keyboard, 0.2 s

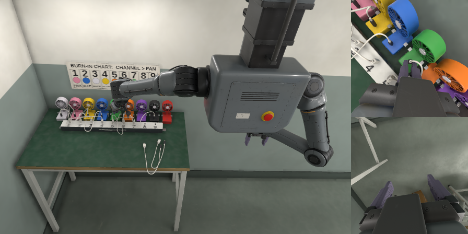R 540 1007 1032, 0 100 0, 100 0 6, 94. L -338 1043 1306, -35 85 40, 75 0 66, 11. Base. Camera 1133, 4 63 77, 100 -7 0

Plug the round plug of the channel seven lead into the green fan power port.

L> f7 x11
